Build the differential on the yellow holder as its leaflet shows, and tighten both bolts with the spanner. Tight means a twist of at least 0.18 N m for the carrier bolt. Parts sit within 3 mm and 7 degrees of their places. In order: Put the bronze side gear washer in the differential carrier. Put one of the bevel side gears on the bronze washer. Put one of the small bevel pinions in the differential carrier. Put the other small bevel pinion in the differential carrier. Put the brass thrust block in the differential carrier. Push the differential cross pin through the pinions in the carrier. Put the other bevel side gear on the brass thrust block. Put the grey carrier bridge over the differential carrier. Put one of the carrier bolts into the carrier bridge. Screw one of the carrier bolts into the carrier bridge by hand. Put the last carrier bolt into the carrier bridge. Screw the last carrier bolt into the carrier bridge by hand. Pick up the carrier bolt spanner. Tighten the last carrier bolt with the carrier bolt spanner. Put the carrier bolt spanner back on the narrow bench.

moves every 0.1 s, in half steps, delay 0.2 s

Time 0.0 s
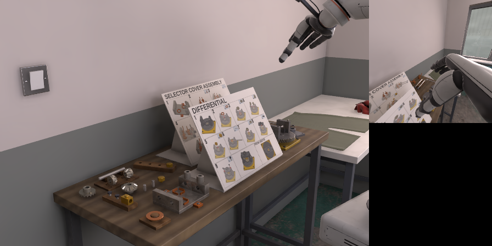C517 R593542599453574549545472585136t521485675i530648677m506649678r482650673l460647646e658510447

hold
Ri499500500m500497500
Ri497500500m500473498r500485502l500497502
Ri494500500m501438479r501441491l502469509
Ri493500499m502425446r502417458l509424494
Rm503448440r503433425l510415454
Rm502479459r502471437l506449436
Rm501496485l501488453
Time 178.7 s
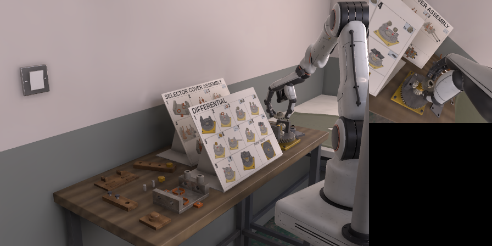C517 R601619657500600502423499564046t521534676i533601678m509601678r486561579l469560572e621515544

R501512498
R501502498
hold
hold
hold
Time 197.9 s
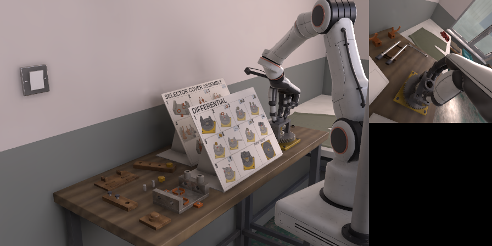C517 R600620657499600501566500576049t521532677i533601678m509603678r486558589l469557579e607512538

Rr500500503l500500502
Rr500499502l501500502
R501496498l501500502
R501490498
R503480495500498500500m500499500l500499502
R515462485m500498500
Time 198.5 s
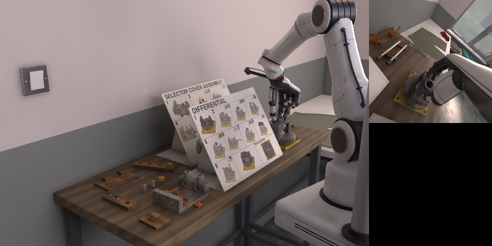C517 R601620657499600501566500576049t521532677i533601678m509603678r486557593l469557583e607512537

R530446473l501499501
R543442462
R547448460
R538460468
R525474479
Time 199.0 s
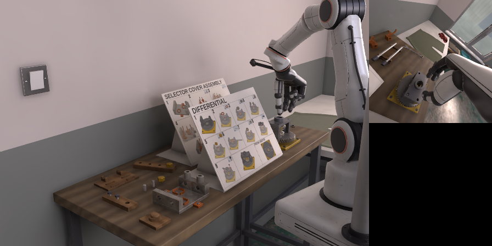C517 R608609651499600501565500576048t521532677i533601678m509601678r486557594l470555584e611507526

R510492490
hold
hold
hold
Ri500501500
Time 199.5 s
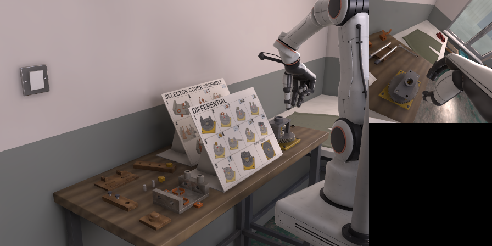C517 R612604647499600501565500576048t521532677i533601678m509601678r486557594l470555584e612506522

Rt500494501i499509502m500493496
Rt500479502i496524503m498475479
Rt500465501i492537500m499462451
Rt501463498i493534497m500473446
Rt500474496i492522495m502489456
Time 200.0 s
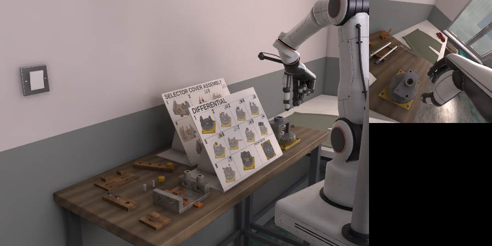C517 R612604647499600500565500576068t521510679i529627681m507572651r486557594l470555584e612506522

Rt500487497m501497481
Rm501499491
Ri500503499m500501496
Rm500501497
hold
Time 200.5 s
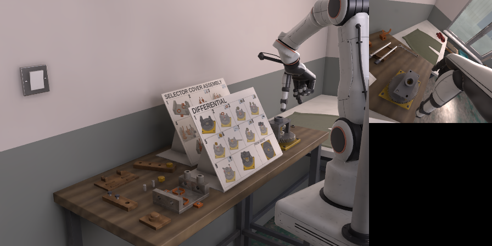C517 R612604647499600500565500576098t521484675i521645677m509562606r486557594l470555584e612506522

hold
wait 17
R501472498t500508501i500496501
R501444498t500514502i500490501
R501416498t500515501i500489500
R499402497t500512500i500491499
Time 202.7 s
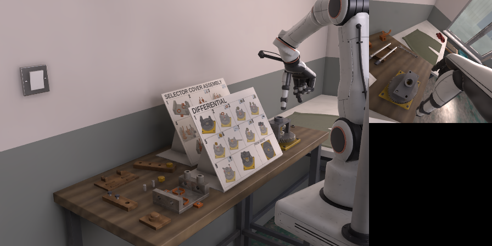C517 R612598647499600501565500576087t521492677i522640679m509562606r486557594l470555584e613506520

R490392493500498500500t500510499i500491499
R476398485500494500500t500512500i500488500
R453422470498484499500t500513500i500487500
R431450456498474499500t500512500i499487499
R424476452500468500500t500510496i500488491
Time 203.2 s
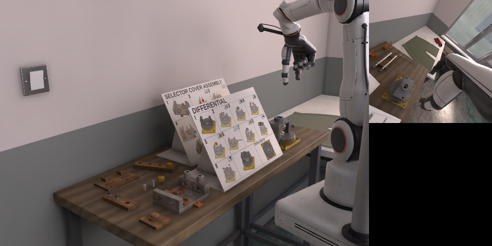C517 R607573644499600501560500580057t521513677i522621678m509562606r486557594l470555584e613504513

R424490452499462502500t500508491i501488484
R429498455499462502500t501509483i502489481
R427500454499462502500t501506487i502490488
R429500455499462502500t501504491i502490495
R429500455499462502500t501507494i501490500
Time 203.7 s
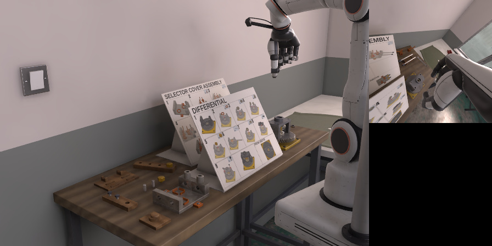C517 R586570631500600501531499595030t523529661i523599657m509562606r486557594l470555584e616503500

R429500455501462503500t501511495i500495500
R431500456500462504500t501510497i500495500
R431500456498462504500t501507499
R428500456499462502500t500502500
R430502457501462503500t500501500
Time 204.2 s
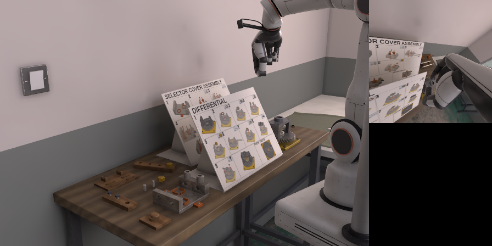C517 R567570619500600502495498600013t524541654i525589657m509561605r486557594l470555584e619503492

R429502455500462504500t500502500
R431500456498462504500t500500499i500498499
R433500456498464504500t501504498i501494497m500500497r500501498l500500498
R430502457498464504500t500501500i500499499m500501500r500501500l500500501
R430502457501462503500t501505499i501496499m500500498r500500498l500500499
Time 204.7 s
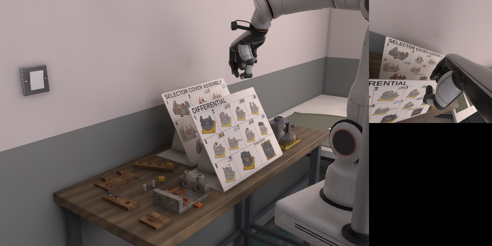C517 R548570607499600502461498592009t524544654i525587656m509561605r486557593l470555584e621503490

R430500457501462503500t500500501i500502501m500500502r500500501l500500501
R429500455498462504500
R431502456498462504500i499503501
R431502456498462504500
R432500458498464504500l501500500
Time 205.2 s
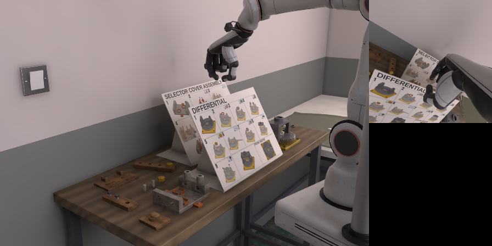C517 R528570595499600502430498572008t525545654i525588656m509561605r486557593l469555584e621503493

R430500457498462504500
R430502457498462504500
R431502456498462504500
R433500456498464504500
R432500458498464504500
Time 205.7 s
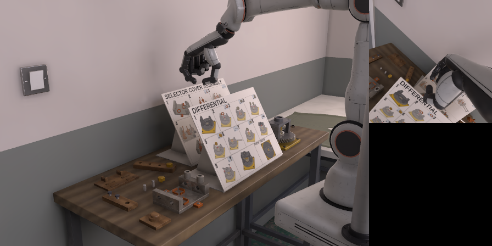C517 R509570583498600502410497543008t525545654i525588656m509561605r486557594l470555584e615503499

R430502457498462504500
R430502457498462504500
R432502458498464504500
R430502457497464505500
R430500457497462505500
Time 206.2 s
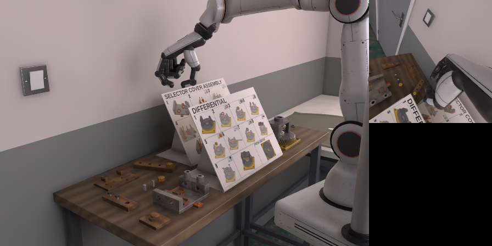C517 R489570571497600501400497509008t525545654i525588656m509561605r486557594l470555584e605504508

R431500456498462504500
R434502457499464502500
R434502457498464504500
R435500456496462503500
R440500456496464503500
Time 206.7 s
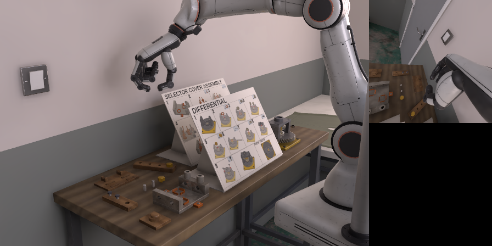C517 R470570559496600499404496473008t525545654i525588656m509561605r486557594l470555584e590509516

R445500454498464504500
R449500452498462504500
R452500454499464502500
R456502456497466501500
R475502470497478501500
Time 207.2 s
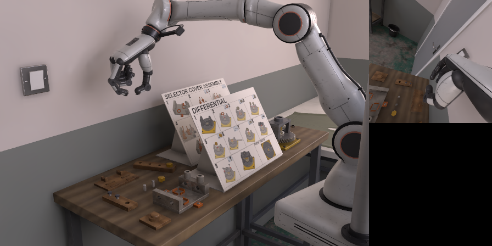C517 R454570546495600498419495441008t525545654i525588656m509561605r486557594l470555584e572519523

hold
hold
hold
hold
hold
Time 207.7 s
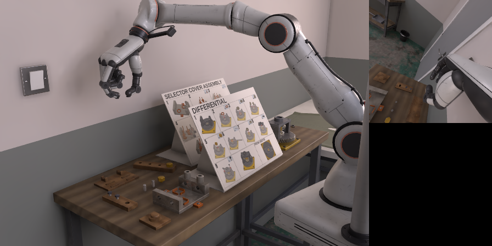C517 R451571542496600496426494434008t525545654i525588656m509561605r486557594l470555584e566523524

R504498502
R505498503
hold
hold
hold
R480508473500486500500
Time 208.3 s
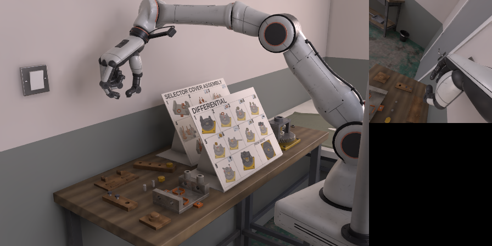C517 R451571542496600496425494434008t525545654i525588656m509561605r486557594l470555584e566523524

R461524449500472500500
R456560451500476500500
R467584473499486502500
R479598489
R482602499
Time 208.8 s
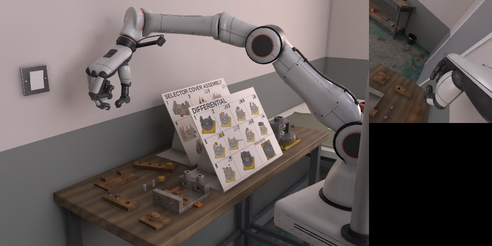C517 R442583534496600496437494422008t525545654i525588656m509561605r486557594l470555584e556532525

R483606502
R484604505
R484604505
R484606505
R485598503
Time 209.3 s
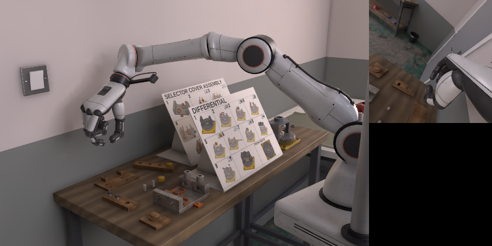C517 R437612534497600495437494422008t525545654i525588656m509561605r486557594l470555584e550540527

R487590502
R490568501
R493542501
R498518499
R503504499502500501500
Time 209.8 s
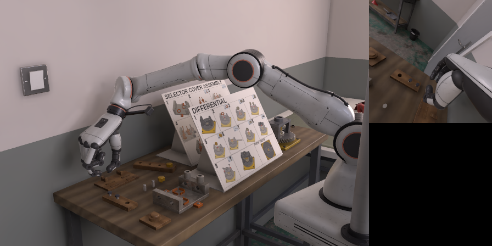C517 R433633535496600495437494422008t525545654i525588656m509561605r486557594l470555584e545549529

hold
hold
hold
R510506494
R517516486
R522530480
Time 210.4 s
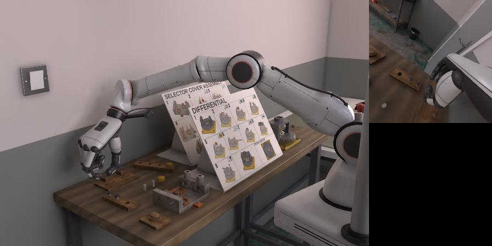C517 R433634535496600495437494422008t525545654i525588656m509561605r486557594l470555584e545548528

R527538480499498502500
R518540487
R509532496
R504522500
R503514499
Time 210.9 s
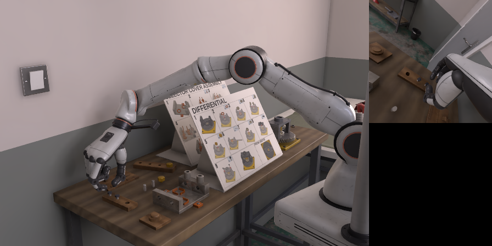C517 R437645531496600495438493422008t525545654i525588656m509561605r486557594l470555584e546546527

hold
hold
hold
hold
hold
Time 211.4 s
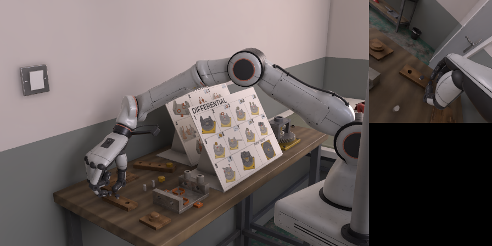C517 R437647531496600495438493422008t525545654i525588656m509561605r486557594l470555584e546547527

R502502501
R503504499
R504506500
R503504499503502499500
R503506499
R503506499
R503498499t500500501
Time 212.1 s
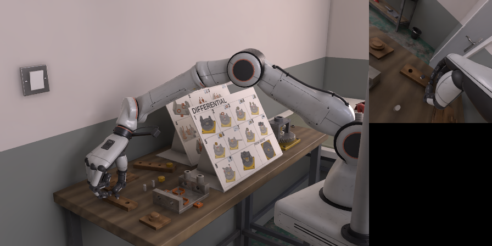C517 R437648531496600496437494422008t525545654i525588656m509561605r486557594l470555584e545547527

Ri500500501
R503498499
hold
hold
Rt499500501
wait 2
Rt500504500i500496500
Rt500505500i500495500
Ri500495500
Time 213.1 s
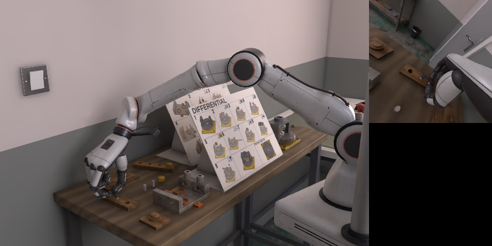C517 R437648531496600496437495422008t524546655i525588657m509561605r486557594l470555584e545547527

Rt500503500i501495500
Rt500502500i501495500
Rt500499500i500499500
Rt500500499i500498499m500500499r500500499
Rt501503498i501497498m500500496r500500496l500501497
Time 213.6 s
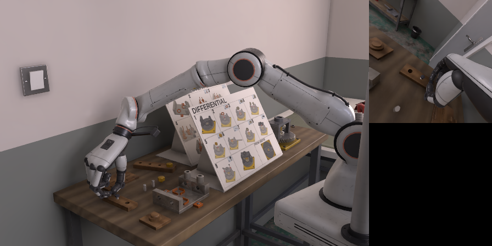C517 R437648531496600496437494422000t524550655i526582657m509561605r486557594l470555584e545547527

Rt501504498i501496498m500499495l501501496
Rt501505498i501495498m500500495r500500496l501501496
Rm500500495r500500496l501501496
Rm500500496r500500496
Rm500500496r500501496l500501497
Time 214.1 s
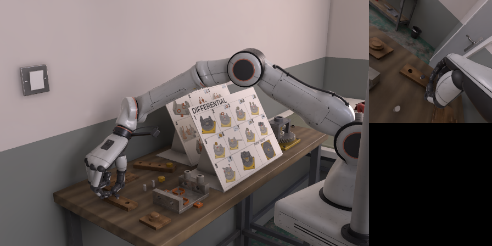C517 R437648531496600496437494422000t524551654i526581656m509561599r486557589l470557580e545547527

Rm500500496r500501496l500501497
Rm500500496r500501496l500501497
Rm500501496r500501496l500501497
R504492500
R504482502m500502498r499502498l500501498
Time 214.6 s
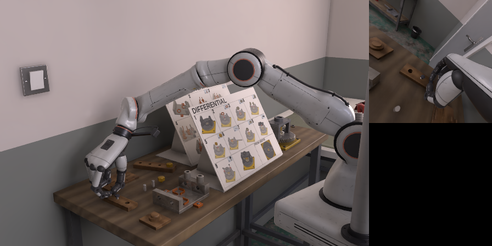C517 R437648531496600496437494422000t525551654i526581656m509562592r486559582l469559574e545547527

R502468501
R501452498
R501430498
R502410501
R504398502
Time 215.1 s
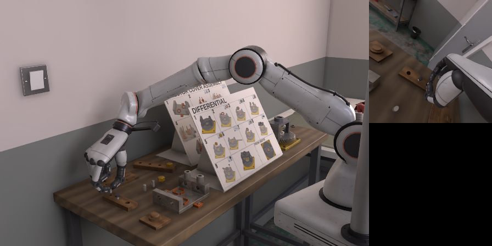C517 R437640531496600496437494422000t525551654i526581656m509563590r486560580l469560572e548543526

R502394501
R502392501
R503390499
R503386499
R508390507
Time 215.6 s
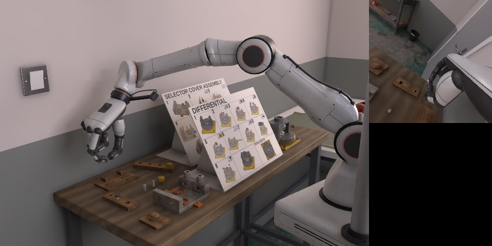C517 R438609532496600496437494422000t525551654i526581656m509563590r486560580l469560572e552536525

R520398522498502499500
R534414541498504499500
R551440562498508499500
R564468578499510497500
R572488585499512497500
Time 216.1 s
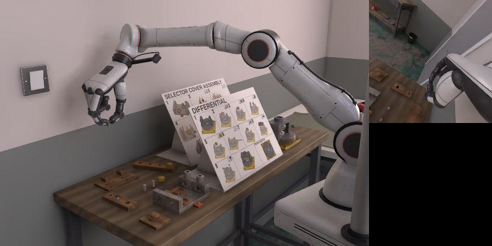C517 R442586538495600496436494424000t525551654i526581656m509563590r486560580l469560572e558531527

R570496581501514498500
R570500581501516498500
R572500585502516496500
R572500585502514496500
R570498584501514498500
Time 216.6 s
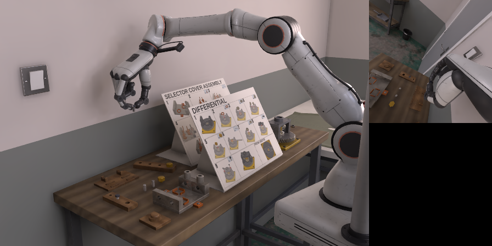C517 R461584561495600496426494433000t525551654i526581656m509563590r486560580l469560572e571523531

R572498580501516498500
R577500581501516498500
R578500579502514496500
R580500580502514496500
R577498576501516498500
